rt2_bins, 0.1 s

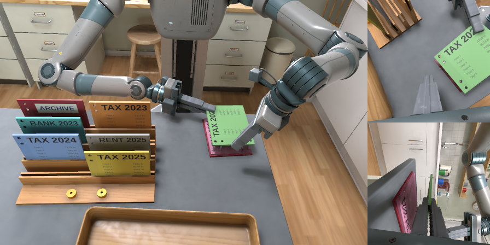R 489 80 870, 31 95 -9, 11 6 99, 5. L 675 130 914, -7 -37 -93, -91 41 -10, 0. Base. Camera 1159 -49 1479, -71 4 -71, 1 100 5

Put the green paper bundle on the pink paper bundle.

0 128 128 126 127 131 128 255 128 128 128 128 128 128 255 128 128 128
